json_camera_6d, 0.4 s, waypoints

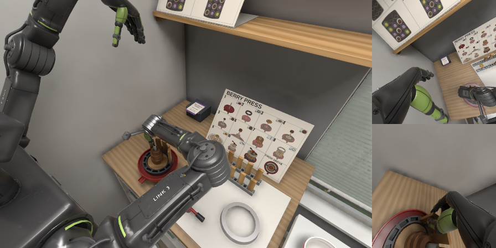R -167 84 865, 3 72 70, -40 -63 66, 3, tips 16 33 124, 16 58 125, 7 45 63, -10 43 56, -22 42 51. L -183 -268 595, -8 85 53, -50 42 -76, 96, tips 15 12 123, 21 -106 124, 4 -106 125, -13 -107 122, -28 -104 102. Base. Camera 1651, -2 -72 -69
{"right": {"position": [-0.167, 0.084, 0.865], "rotation": [-0.916, 0.299, -0.268, -0.400, -0.630, 0.665], "gripper": 0.003, "thumb": [0.016, 0.033, 0.124], "index": [0.016, 0.058, 0.125], "middle": [0.007, 0.045, 0.063], "ring": [-0.010, 0.043, 0.056], "little": [-0.022, 0.042, 0.051]}, "left": {"position": [-0.183, -0.268, 0.595], "rotation": [0.863, 0.325, -0.387, -0.499, 0.423, -0.756], "gripper": 0.096, "thumb": [0.015, 0.012, 0.123], "index": [0.021, -0.106, 0.124], "middle": [0.004, -0.106, 0.125], "ring": [-0.013, -0.107, 0.122], "little": [-0.028, -0.104, 0.102]}, "base": [0.000, 0.000, 0.000]}

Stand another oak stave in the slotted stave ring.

{"right": {"position": [-0.166, 0.083, 0.864], "rotation": [-0.916, 0.299, -0.267, -0.400, -0.631, 0.665], "gripper": 0.011, "thumb": [0.015, 0.028, 0.124], "index": [0.015, 0.065, 0.125], "middle": [0.007, 0.044, 0.069], "ring": [-0.010, 0.042, 0.061], "little": [-0.022, 0.040, 0.055]}, "left": {"position": [-0.183, -0.268, 0.595], "rotation": [0.863, 0.324, -0.388, -0.499, 0.423, -0.756], "gripper": 0.096, "thumb": [0.015, 0.012, 0.123], "index": [0.021, -0.106, 0.124], "middle": [0.004, -0.106, 0.125], "ring": [-0.013, -0.107, 0.122], "little": [-0.028, -0.104, 0.102]}, "base": [0.000, 0.000, 0.000]}
